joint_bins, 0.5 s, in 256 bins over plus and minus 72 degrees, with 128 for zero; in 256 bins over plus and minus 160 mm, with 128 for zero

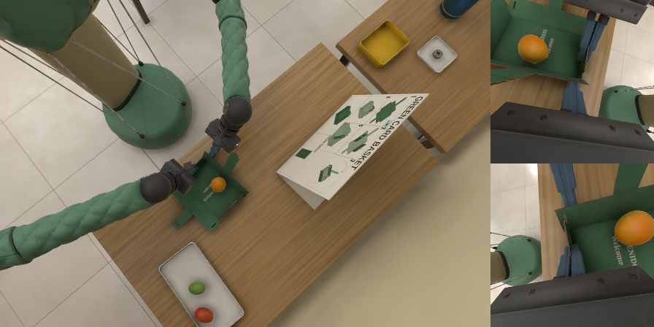R joints 49 62 -79 116 -103 46 -28, 625 -217 804, 13 53 -84, 97 -23 0, 1. L joints 36 20 -55 99 -110 74 -47, 659 -139 820, -15 -64 -76, -97 23 0, 0. Torso joints 756. Camera 847 -244 1759, -7 14 -99, 87 49 0

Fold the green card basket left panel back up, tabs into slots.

128 128 128 128 128 128 128 1 125 126 131 126 135 122 122 1 128
